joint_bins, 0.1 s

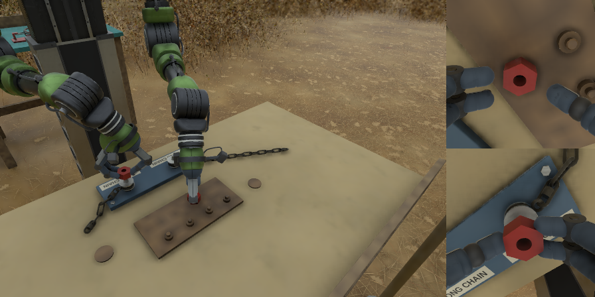R joints -19 -14 108 24 -68 135, 381 -82 928, -4 -7 -100, -50 -86 8, 22, tips 0 -19 129, 12 19 131, -12 20 130. L joints -21 5 83 12 -49 161, 521 35 894, 0 0 -100, 82 -57 0, 44, tips 0 31 129, 12 -30 130, -12 -30 130. Torso joints 801. Base. Camera 932 -235 1411, -59 53 -60, 65 76 3

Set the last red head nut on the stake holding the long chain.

128 128 128 128 128 128 14 128 128 128 128 128 128 128 128 128 128 128 128 128 128 128 89 128 128 128 128 128 128 128 128 128 128 128 128 128
